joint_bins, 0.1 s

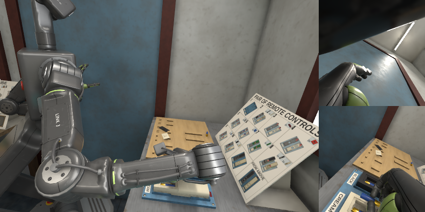R joints -20 60 41 80 108 -101 -65, 280 -511 53, -11 29 -95, 63 76 16, 0, tips 18 35 106, 19 56 108, 7 43 67, -10 41 59, -21 40 54. L joints -45 16 -17 139 6 66 -5, 217 147 264, 84 -24 49, 44 -24 -86, 96, tips 15 12 123, 21 -106 124, 4 -106 125, -13 -107 122, -28 -104 102. Torso joints 361. Base. Camera -17 -821 435, 56 76 -33, 81 -58 8

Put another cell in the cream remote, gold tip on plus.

123 129 126 127 131 132 124 0 128 128 128 128 128 128 128 128 128 128 128 128 128 128 128 128 128 128 128 128 128 128 255 128 128 128 128 128 128 128 128 128 128 128 128 128 128 128 128 128 128 128
